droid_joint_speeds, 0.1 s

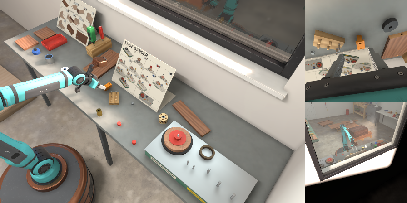R joints 7 -19 124 4 37 -7, 587 -60 94, 61 -4 -79, 5 100 -1, 64. Base. Camera -23 -933 1175, 51 38 -77, 62 -79 2

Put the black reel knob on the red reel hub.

[-0.33, 0.04, 0.05, 0.11, -0.08, -0.13, 0.42, 0.000, 0.000, 0.00]
